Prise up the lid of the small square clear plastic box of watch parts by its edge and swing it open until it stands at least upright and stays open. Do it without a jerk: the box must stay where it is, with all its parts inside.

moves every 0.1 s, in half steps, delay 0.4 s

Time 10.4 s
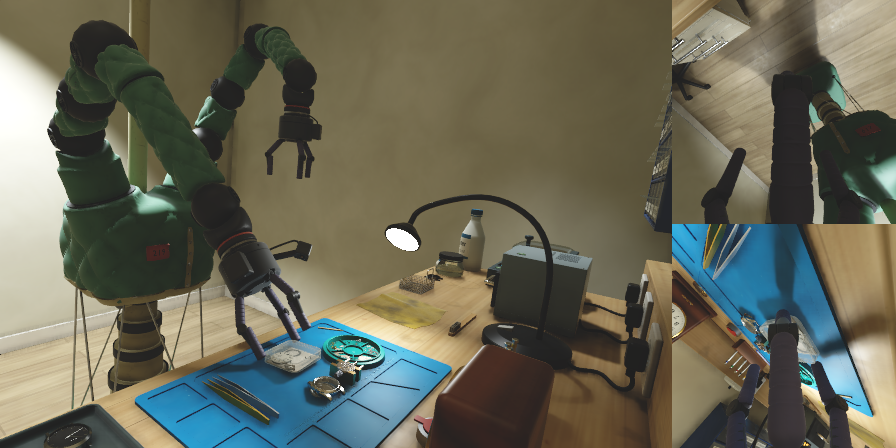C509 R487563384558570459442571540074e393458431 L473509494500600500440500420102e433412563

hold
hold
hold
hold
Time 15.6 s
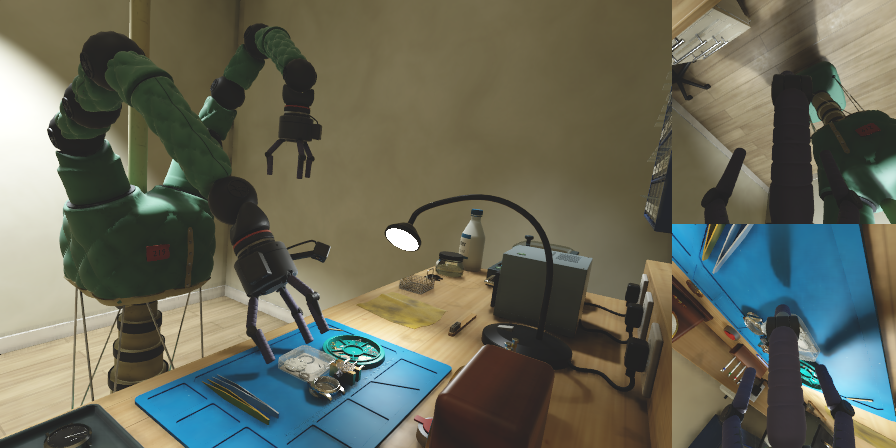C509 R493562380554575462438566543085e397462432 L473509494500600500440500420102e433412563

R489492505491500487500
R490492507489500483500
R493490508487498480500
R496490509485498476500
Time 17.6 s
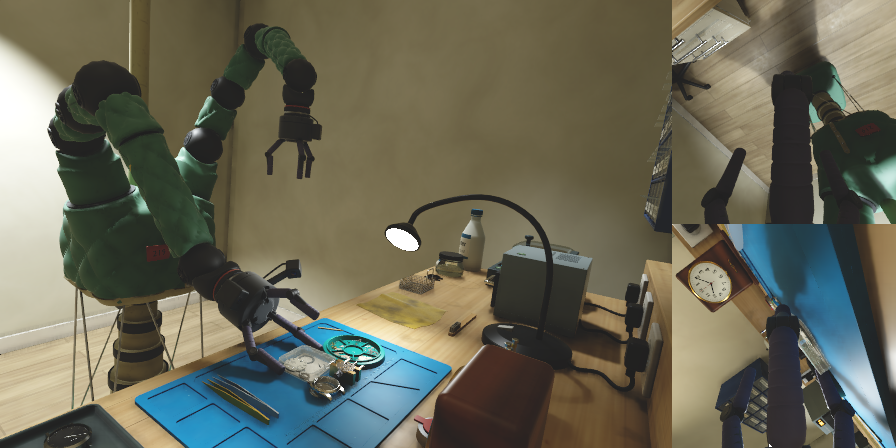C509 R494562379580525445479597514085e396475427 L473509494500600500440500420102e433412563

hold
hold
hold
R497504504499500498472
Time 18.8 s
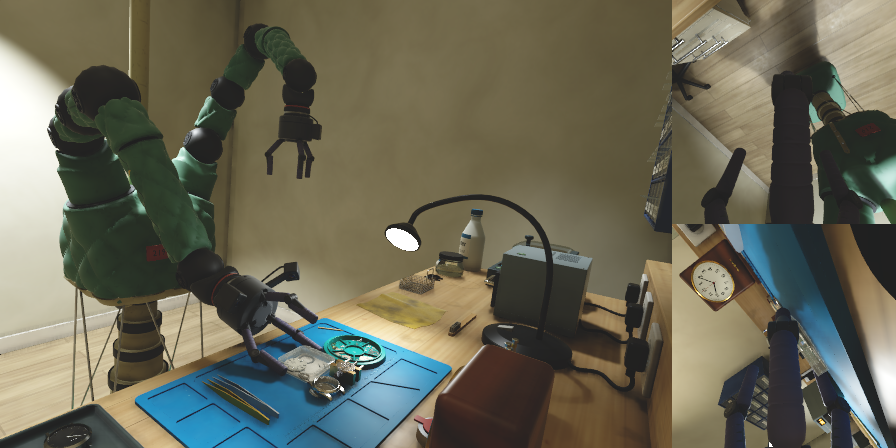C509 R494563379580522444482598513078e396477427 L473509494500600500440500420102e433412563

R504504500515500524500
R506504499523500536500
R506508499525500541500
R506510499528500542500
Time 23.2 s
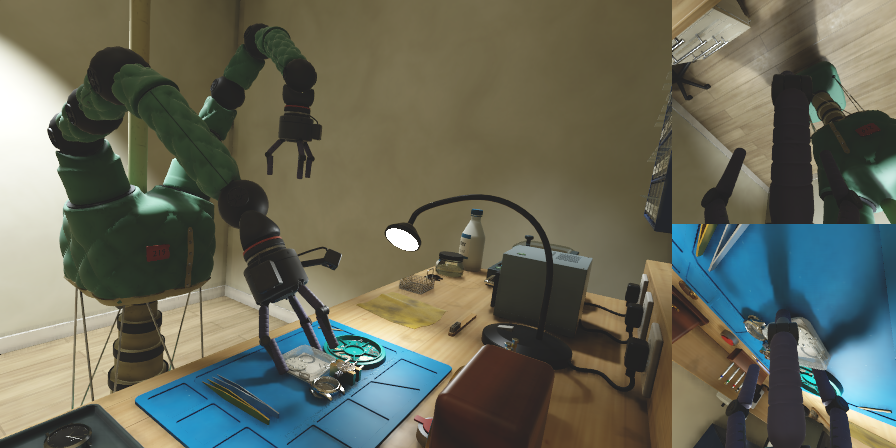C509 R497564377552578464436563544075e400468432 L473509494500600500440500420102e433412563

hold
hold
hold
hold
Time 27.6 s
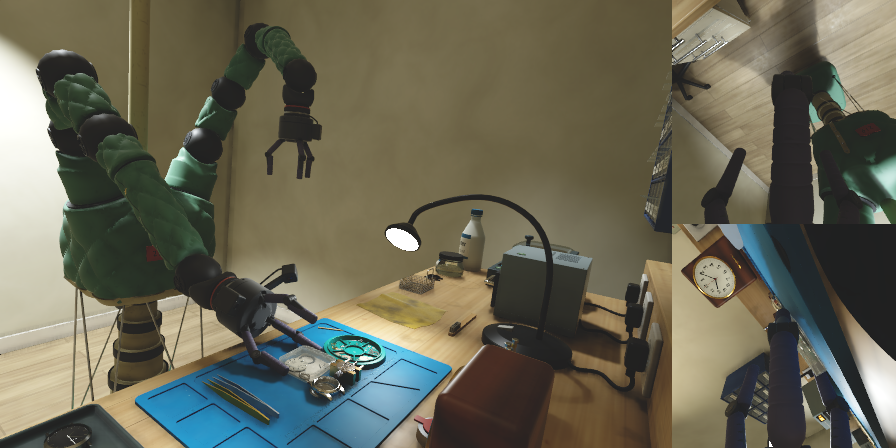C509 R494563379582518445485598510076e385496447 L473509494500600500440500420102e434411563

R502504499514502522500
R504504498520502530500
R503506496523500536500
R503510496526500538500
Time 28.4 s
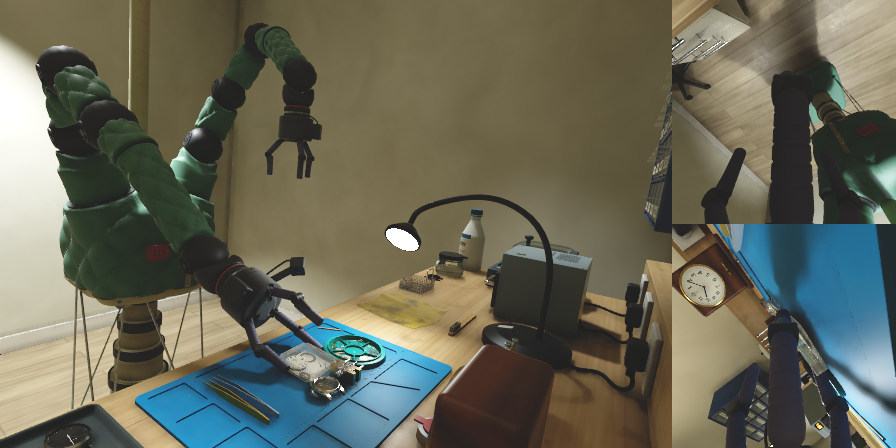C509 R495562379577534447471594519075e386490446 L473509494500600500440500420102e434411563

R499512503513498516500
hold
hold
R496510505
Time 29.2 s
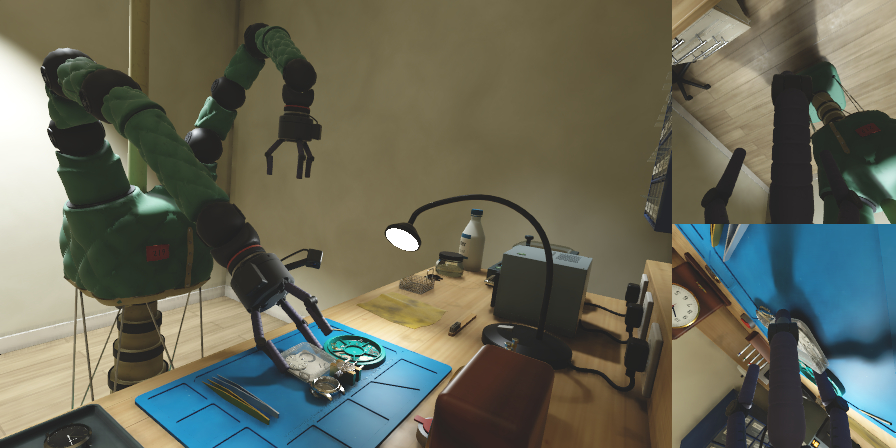C509 R496562378567558454451581533075e392476439 L473509494500600500440500420102e434411563

hold
hold
hold
hold
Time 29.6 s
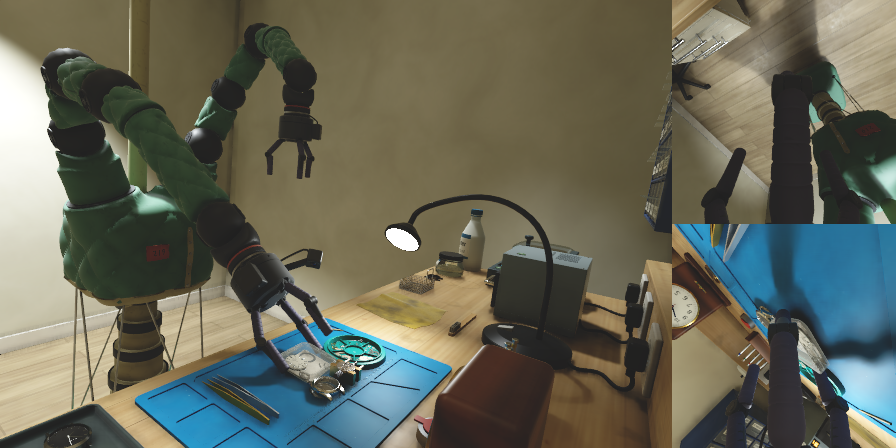C509 R496562378567559454451581533075e392476439 L473509494500600500440500420102e434411563

hold
hold
hold
hold
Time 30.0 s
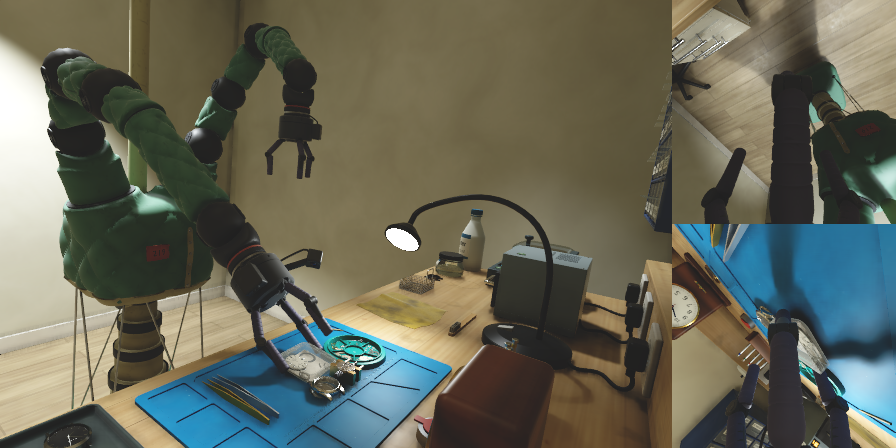C509 R496562378567559454451581533075e392476439 L473509494500600500440500420102e434411563

hold
R496506505498500496500
R493504504494500492500
R491502505492500488500
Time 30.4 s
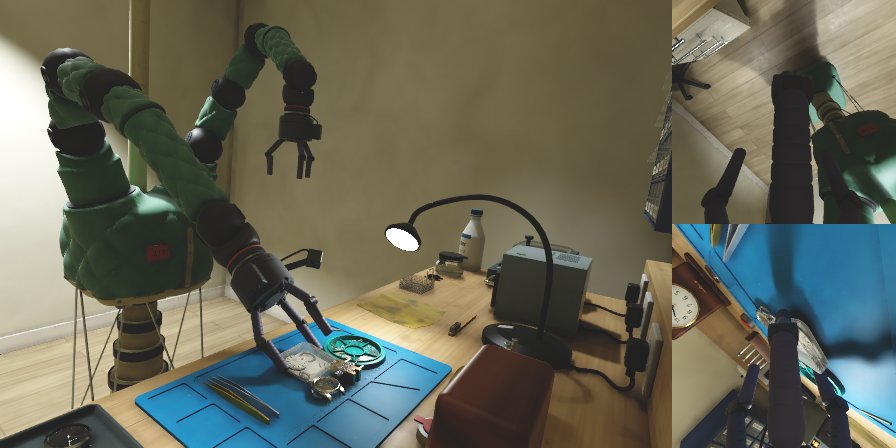C509 R496562378567559454451581533075e392476439 L473509494500600500440500420102e434411563

R489502505492500488500
R488500506493500490500
R489500505494500492510
R491498505495500496507
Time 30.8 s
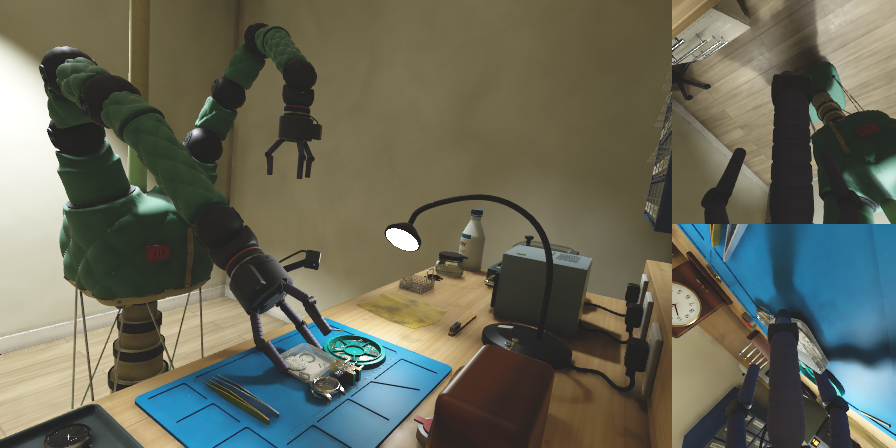C509 R496563378569556453454583531075e391478441 L473509494500600500440500420102e434411563

hold
hold
hold
hold
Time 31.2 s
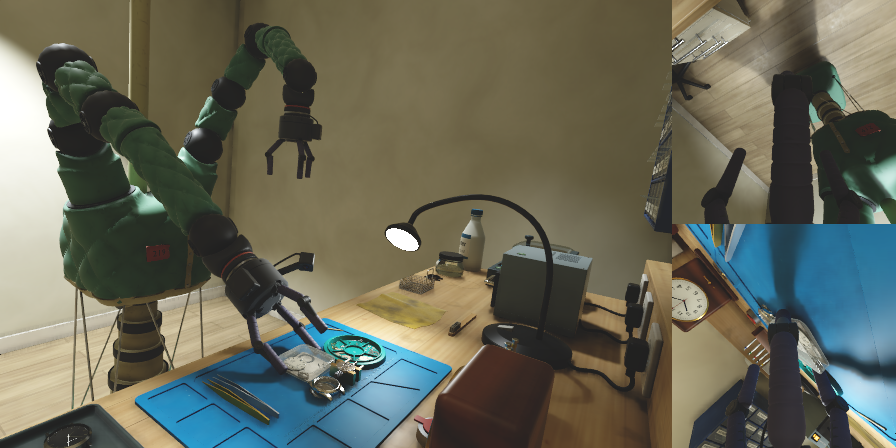C509 R495563378571550451459587528075e387485446 L473509494500600500440500420102e434411563

hold
hold
R494496501493500490500
R491492505486500480500e489528510
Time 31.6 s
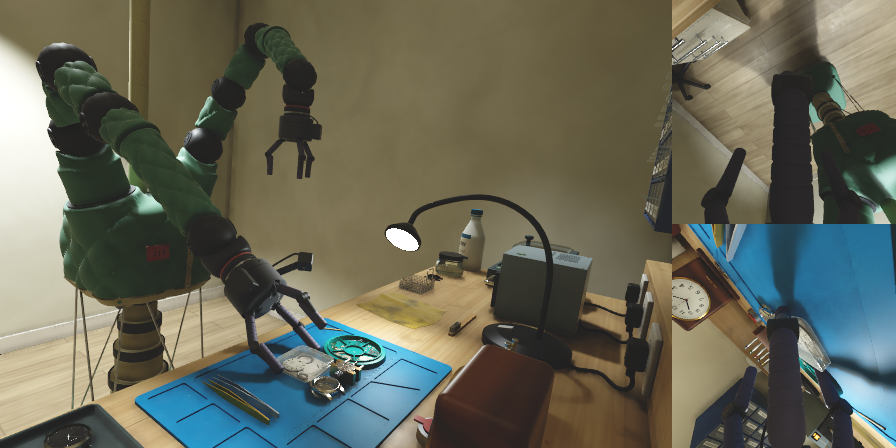C509 R495563379572549450460587527082e387486446 L473509494500600500440500420102e434411563

R491490505480500470500e488536508
R492490506476500465497e495532498
R496492506478500466500
R500498504480498470500
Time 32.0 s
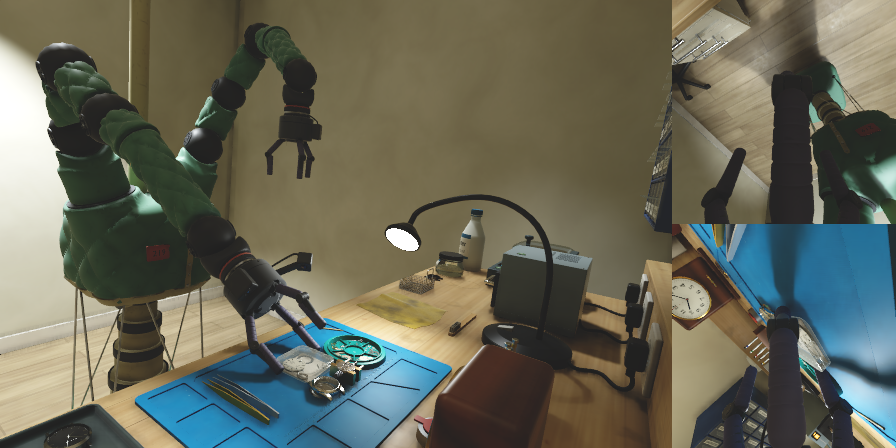C509 R494563379573547450462588526082e386486447 L473509494500600500440500420102e434411563

R504498500486498478500
R507498496491500487500e513526491
R507496496e513512491
R505496497e512502489
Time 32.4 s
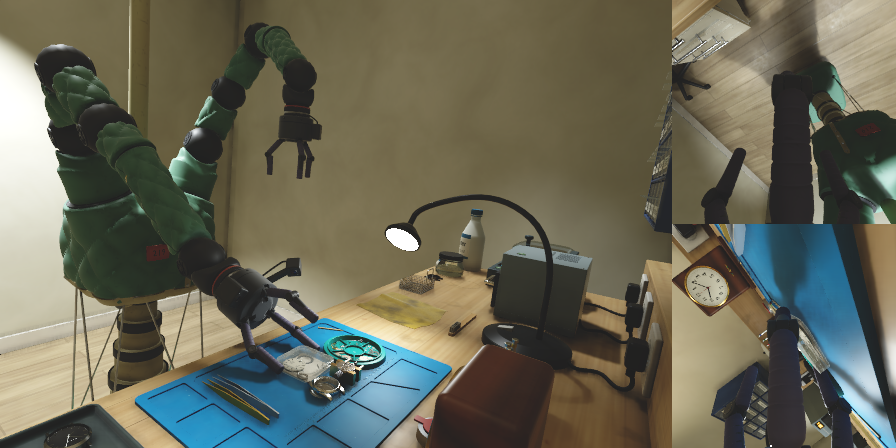C509 R493562379579528445477596516079e385491448 L473509494500600500440500420102e434411563

hold
hold
hold
hold
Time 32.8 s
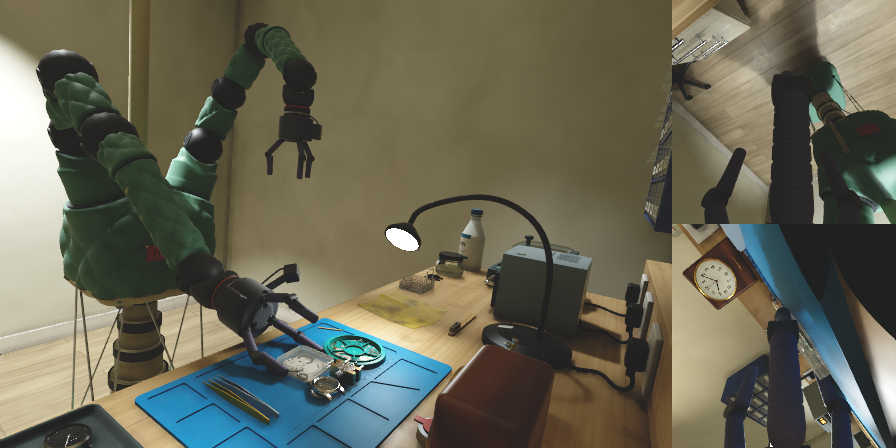C509 R495562378581519444484598511079e386495447 L473509494500600500440500420102e434411563

hold
hold
hold
R500496500
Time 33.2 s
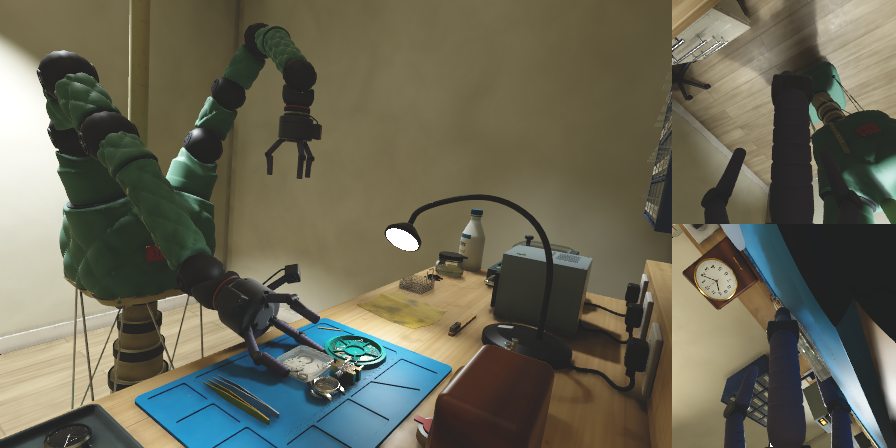C509 R495562378581519444485598511079e387495446 L473509494500600500440500420102e434411563

hold
hold
hold
hold
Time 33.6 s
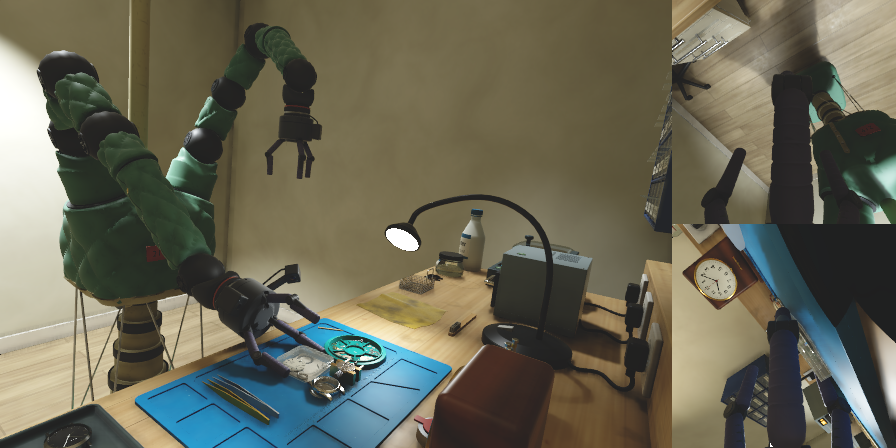C509 R495562378581519444485598511079e387495446 L473509494500600500440500420102e434411563

R500496500500500500479
hold
hold
hold
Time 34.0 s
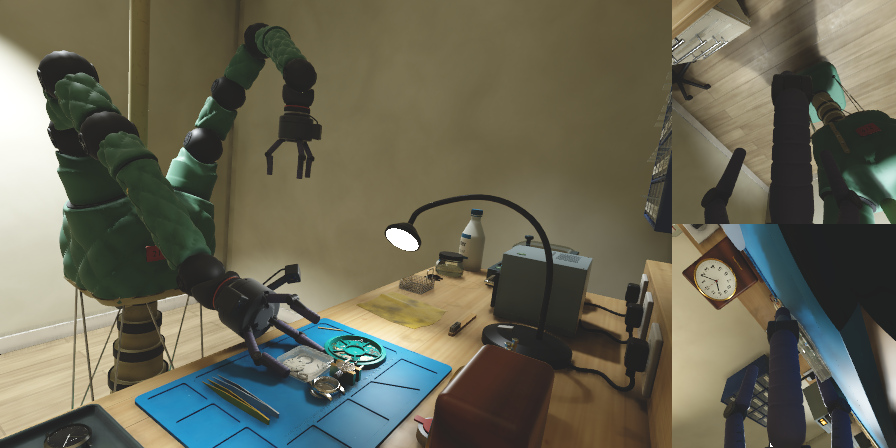C509 R495562378581519444485598511079e387495446 L473509494500600500440500420102e434411563

R501496502500500500500
hold
R499496503501500502500
hold
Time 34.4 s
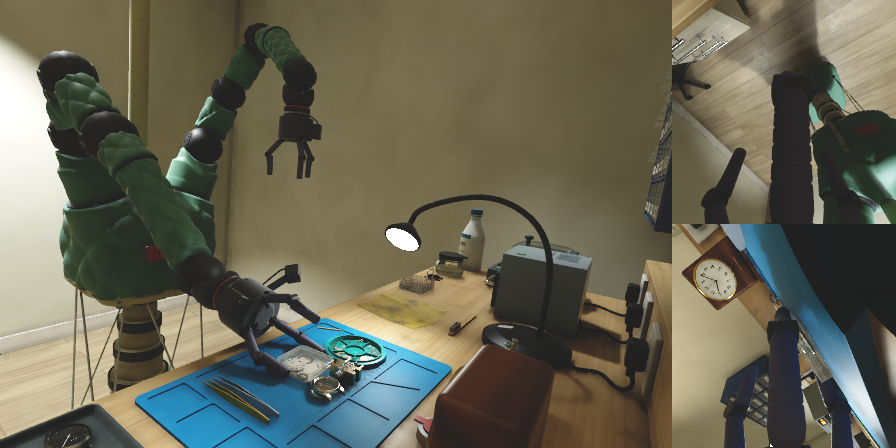C509 R495562378581519444484598511077e387495446 L473509494500600500440500420102e434411563

R500498500506500508500
R500500500509500513500
R502504499514500522500
R501506497519500528500
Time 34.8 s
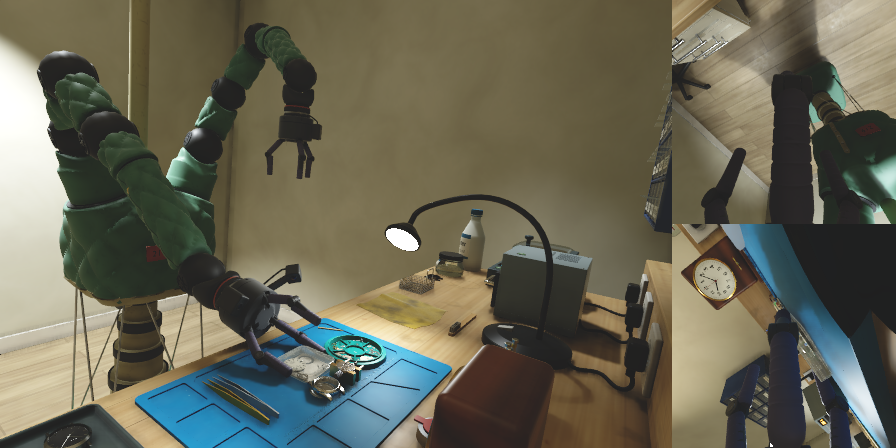C509 R495562378581519444484598511075e387495446 L473509494500600500440500420102e434411563

R503510496522500534500
R501514497524500537500
R502516499524500537500
R502520499524500537500
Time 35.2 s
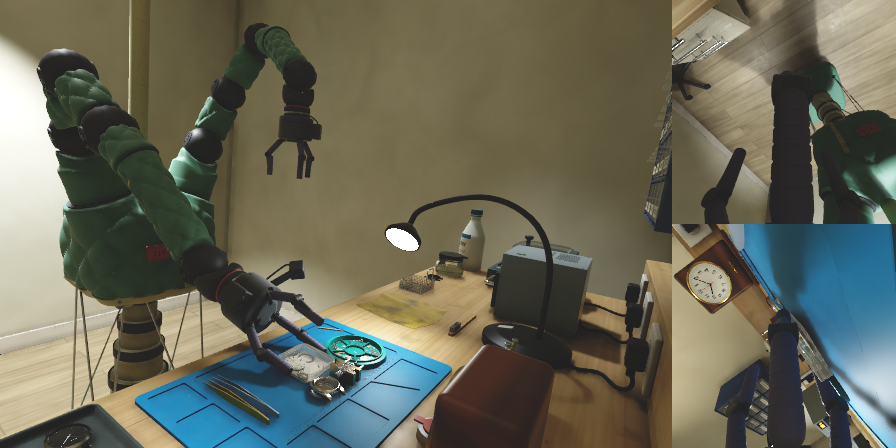C509 R496562378579527445477596515075e387492445 L473509494500600500440500420102e434411563

R499520503520498530500
hold
R496520505508498512500
hold
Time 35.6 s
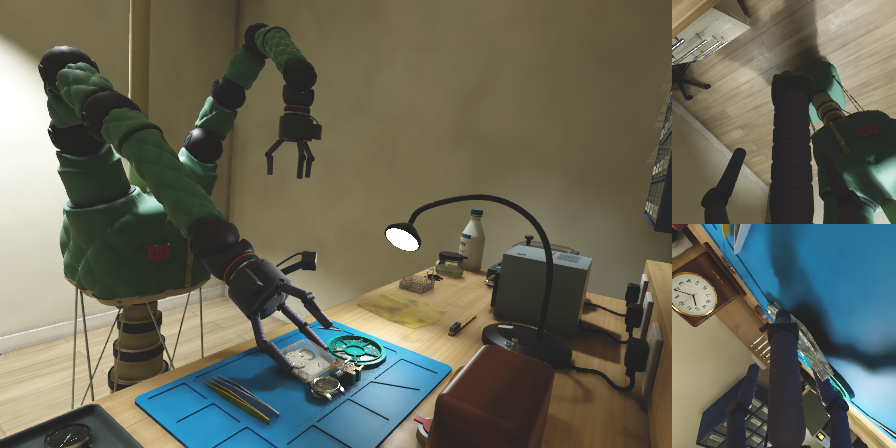C509 R497561377572547449462589526075e389486444 L473509494500600500440500420102e434411563

R494516505
hold
hold
hold
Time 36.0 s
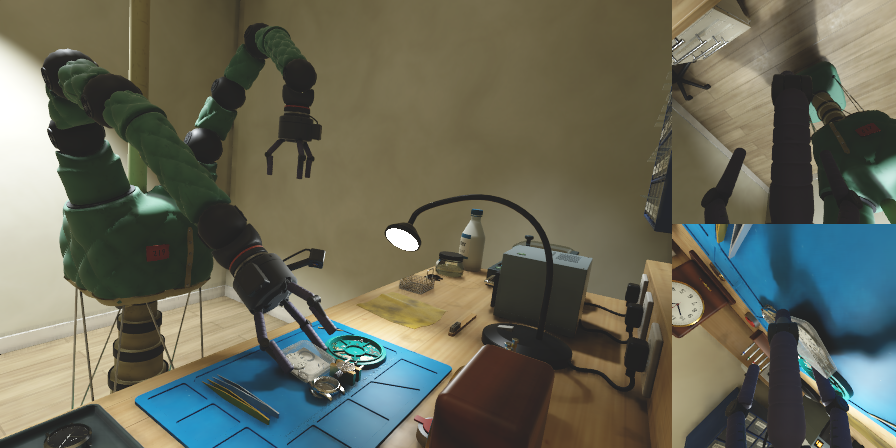C509 R497562376568556453454583532075e392478440 L473509494500600500440500420102e434411563

hold
hold
R496512505
hold
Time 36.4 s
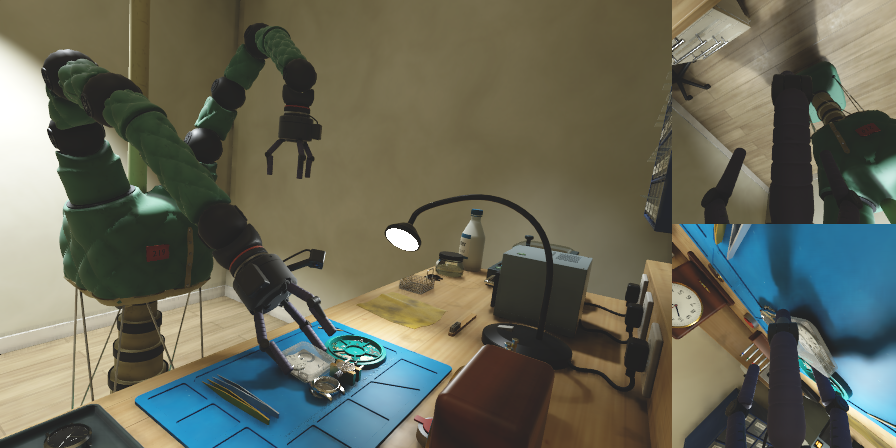C509 R497562376568557453453582532075e392478439 L473509494500600500440500420102e434411563

hold
hold
hold
hold
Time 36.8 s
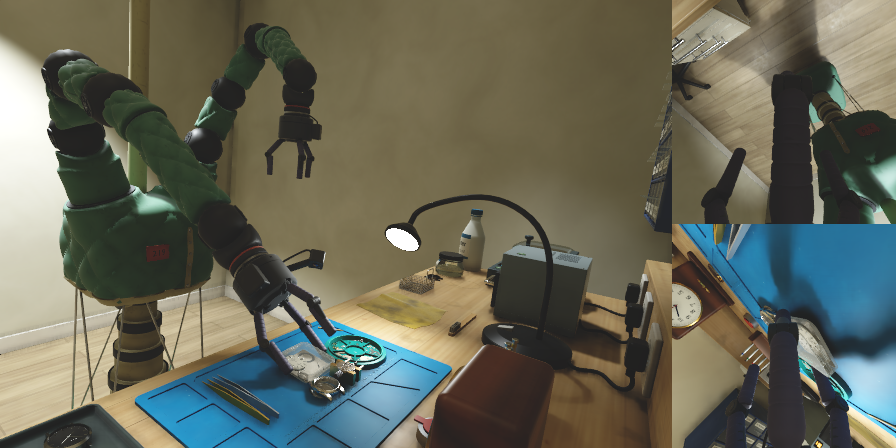C509 R497562376568557453453582532075e392478439 L473509494500600500440500420102e434411563

hold
R496508505496500497500
R496504505494500492500
R494502505491500487500
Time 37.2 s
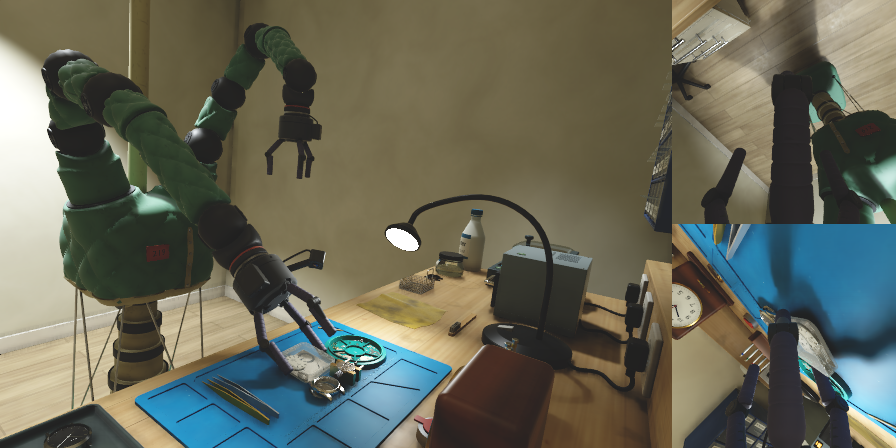C509 R497562376568557453453582532075e392478439 L473509494500600500440500420102e434411563

R492500506490500485500
R492500506491500487500
R492498506492500488510e489536519
R493496504494500492505e496520506
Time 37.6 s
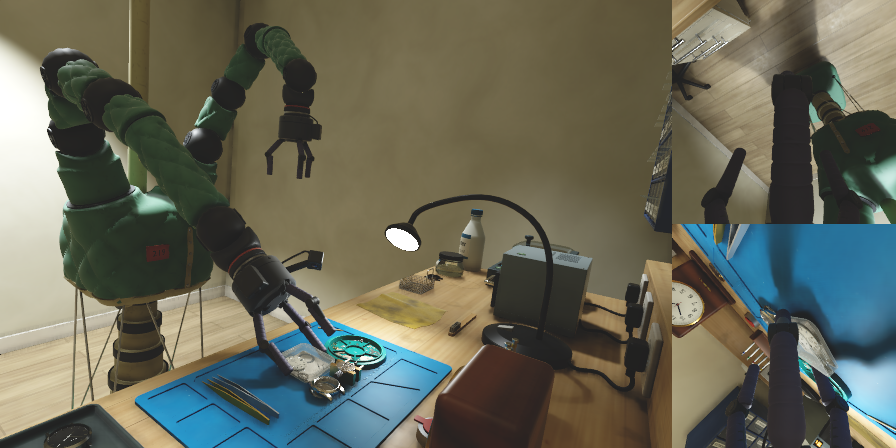C509 R497562376569554452455584531075e391480441 L473509494500600500440500420102e434411563

hold
hold
hold
hold
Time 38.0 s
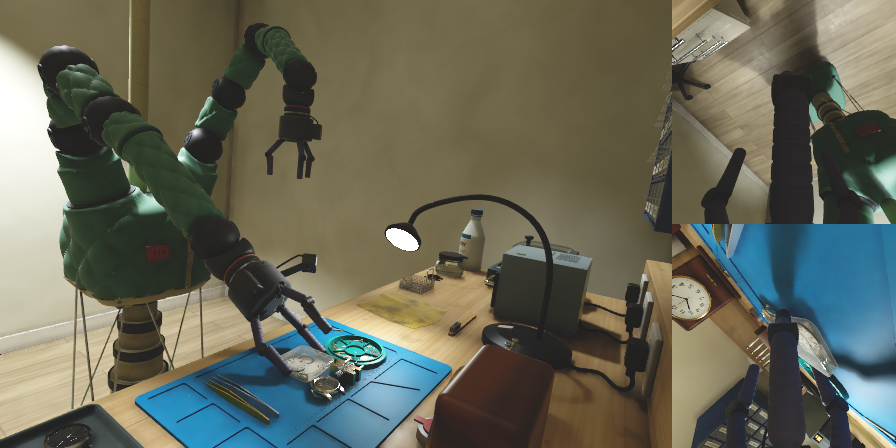C509 R497563377573547450462588527075e388488446 L473509494500600500440500420102e434411563

hold
hold
hold
R494492505501500502500 L493506486497512504460
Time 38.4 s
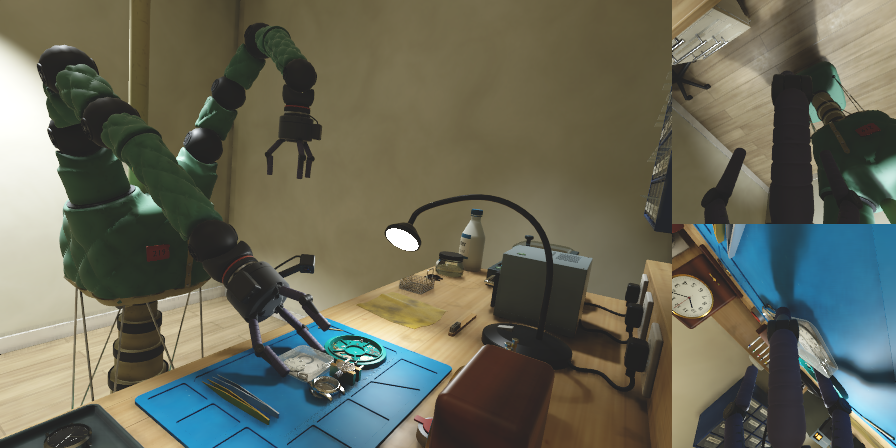C509 R496563377573545449463589526080e388488446 L473509494500600500440500420102e434411563

R488488508504500507504 L486516469496526509460
R485484510508500512500 L480528452493536513460
R481482512511500517500 L478534439491540513500
R481482512514500518500 L477538433490540512460
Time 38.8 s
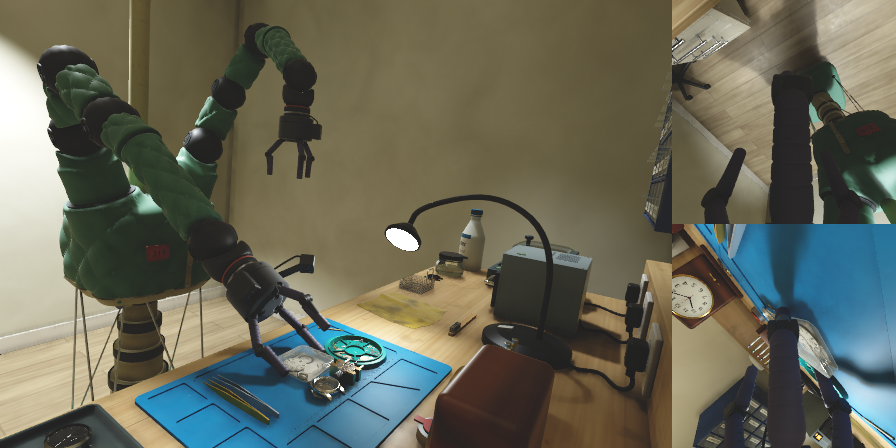C509 R496563377573545449462589526080e388488446 L473509494500600500440500420102e434411563

R480486514514498520500 L479540428488542511460
R486488512514498520500 L482540426485542510460
R488492508513500520500 L485542427484542508460
R492496506513500520500 L489542427480542506465
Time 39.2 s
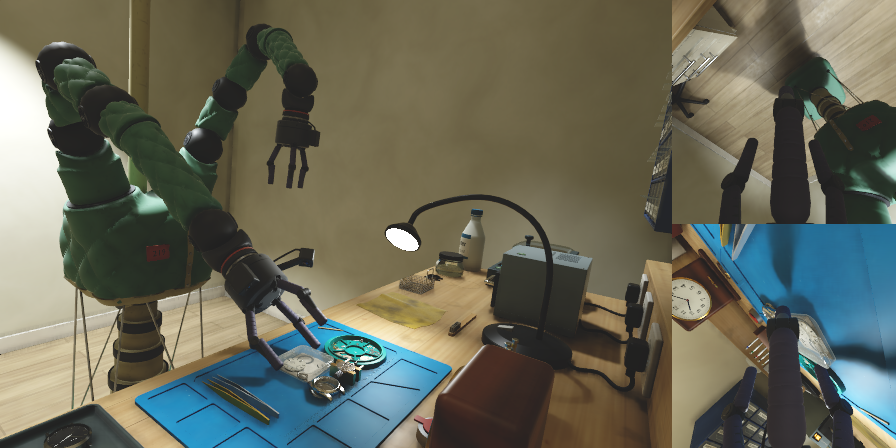C509 R494561378570552451457586529084e387483445 L470513486493600498427494432063e436413558

R492496506512500519500 L489542427477542503500
R493498504512500519500 L491540426475544499500
R495496503511500517500 L491540426471544497500
R496498500511500517500 L495538428470544493500
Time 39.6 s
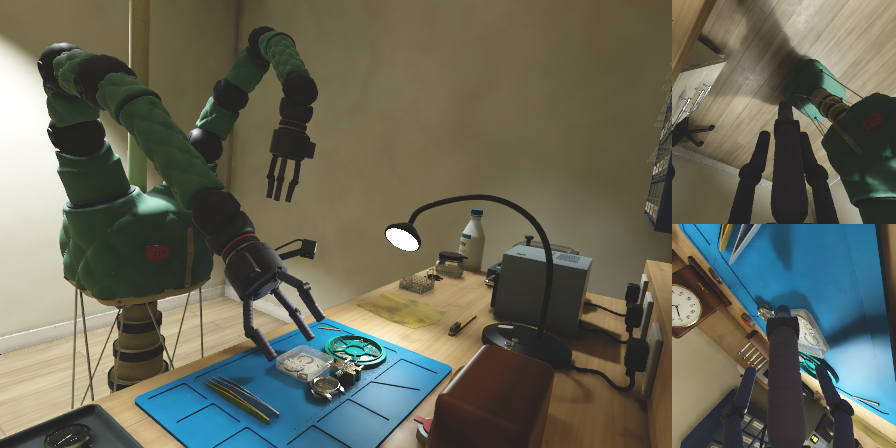C509 R493559380565562456449578535084e389470439 L468520475487599493414485451029e440418549

R496498502511500517500 L496538430468542490500
R497496499511502517500 L498536431465544484500
R499496503511500517500 L500536430463544481500
R501498502512500519500 L502536429460546471500
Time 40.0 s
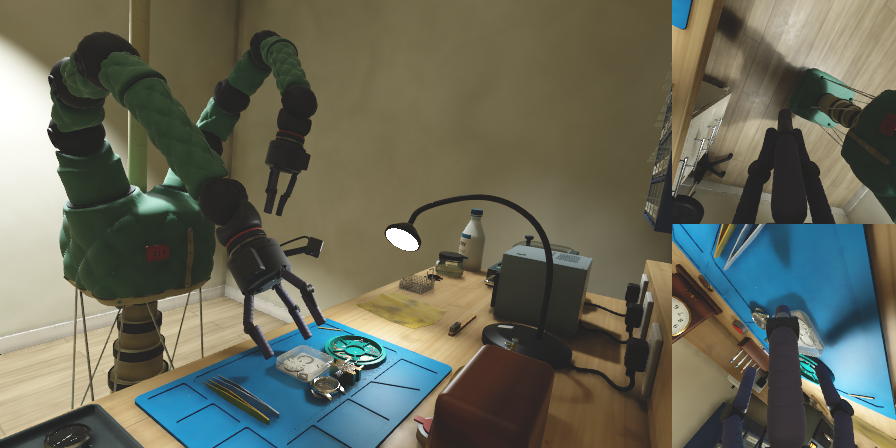C509 R492560380558571460441570540084e393462433 L466527463484597484405480475020e443422542

R502500504514500520500 L503538427460548462500
R504500503515500521500 L505538426459548451500
R505500504515498521500 L507536422458546445500
R503500505514498520500 L509534426460542440500
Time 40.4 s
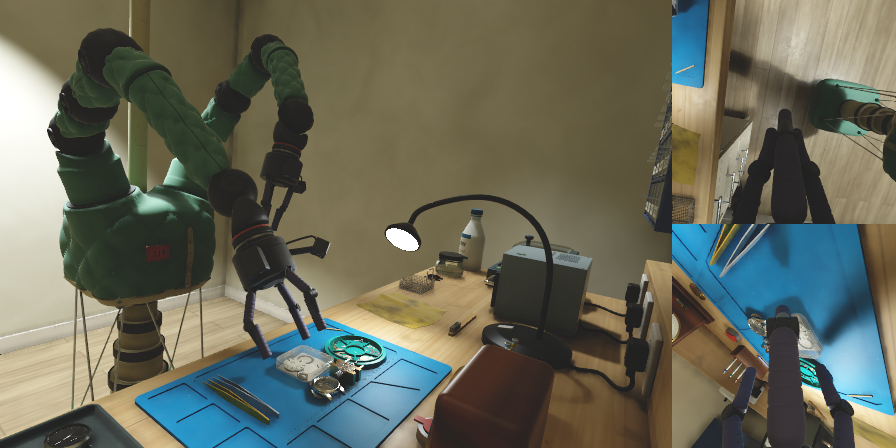C509 R492560379551578464435562544084e396461432 L466533452486594470401485501020e445426538

R503500505512498514500 L510532427462538439500
R500500504508500512500 L509532430464534438500
R500500504507500510500 L508532428465532437500
R501498502506500508500 L510532427468528433500
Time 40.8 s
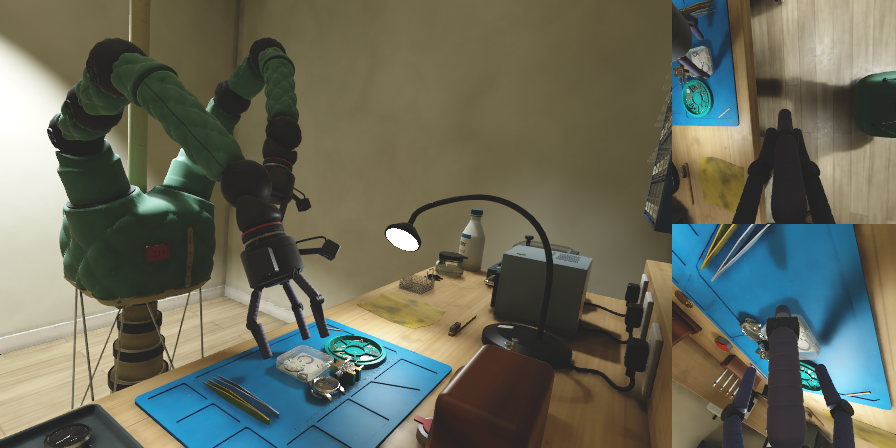C509 R492561379541586470429551549084e399464433 L467540439498588452404512527020e445430533

R499498503504500507500 L514530426470524432500
R498498501 L514532426473520433500
R499498503501500502500 L518530426475516439500
R499500503501500502500 L516532427478514444500
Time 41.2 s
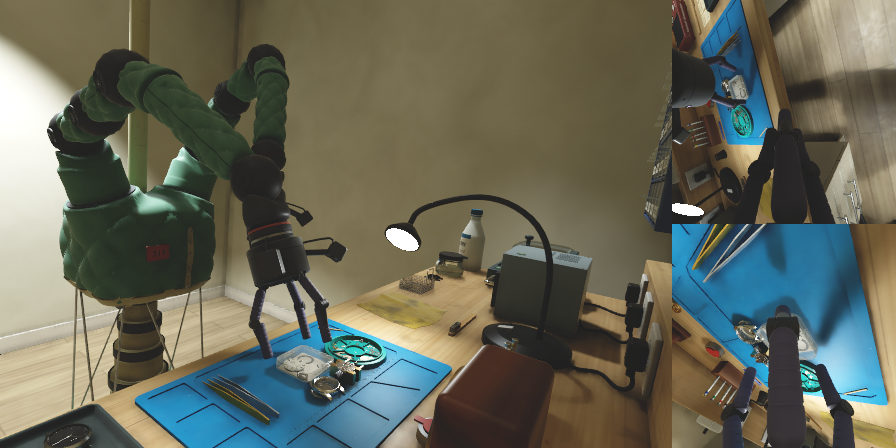C509 R493561379536590475426544551084e401468433 L469545429511577437418543538020e445435528

L520530425481512449500
L521530426483510453500
R499498503 L523530426485506458500
L523528430488506463500
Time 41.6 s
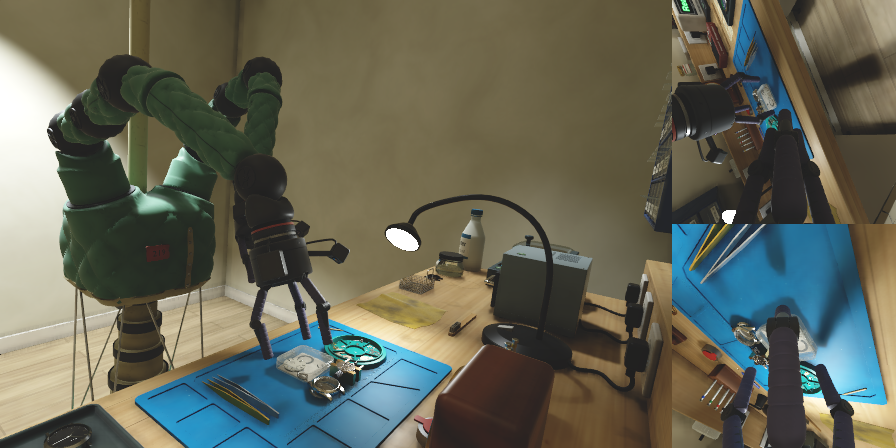C509 R493562379534591477425541552084e402470434 L471551416528557423446576537020e445446519

R499498503501500502500 L524526434490504467500
R499498503 L524520441490504471500
R499498503 L521516449492502475500
L517510462493502481500
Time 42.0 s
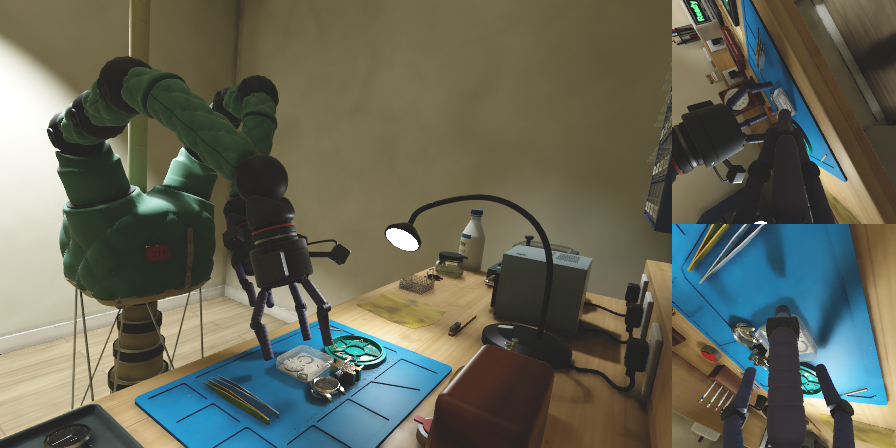C509 R493562379533591477425540552084e403471434 L475556404536543417469589532020e445459509

L511504477
R497498504
hold
L501496502499500498500
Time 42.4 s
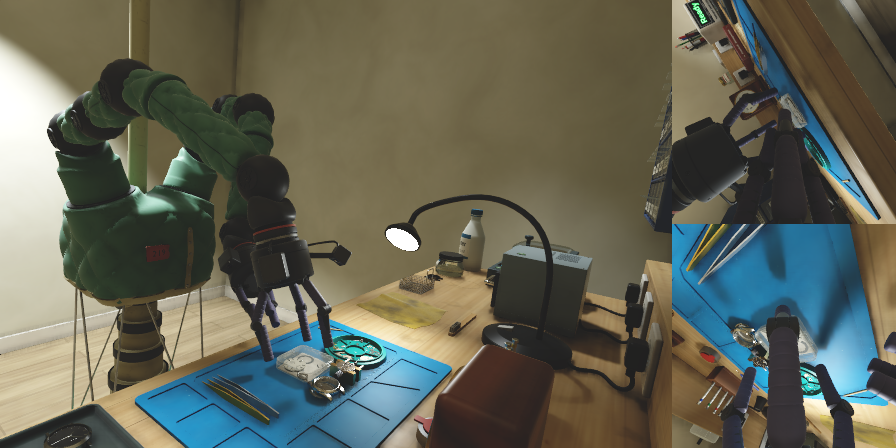C509 R493563379532592477424539552084e403472434 L478560394541533415483594528020e444471503

L499496503
hold
hold
hold
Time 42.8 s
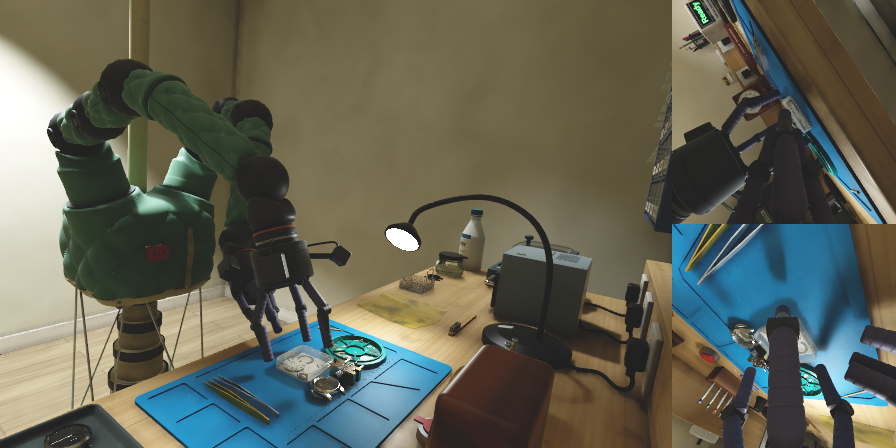C509 R493563379532592477424539552084e403472434 L479561392541530414487595527020e444475501

hold
L500494504
R498494505 L498492505
hold
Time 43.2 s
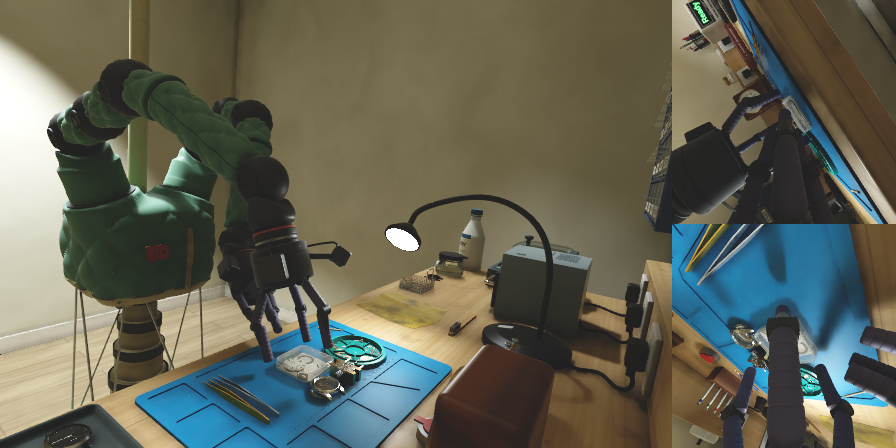C509 R493563379532592477424539552084e403472434 L479561392541530414487595527020e444476501

hold
R500496504
hold
hold
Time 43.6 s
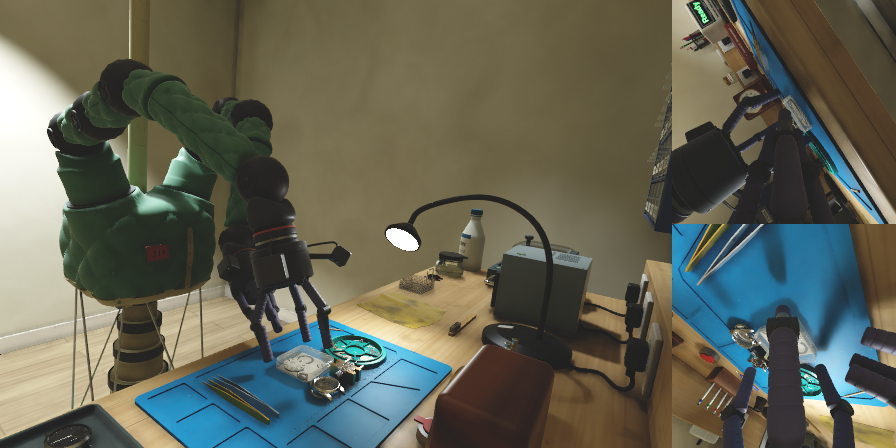C509 R493563379532592477424539552084e403472434 L479561392541530414487595527020e444475501

R499496503500500500495 L501498502
R497500504 L504502498
R498506505 L508506494500502500500
R498510505 L511508490
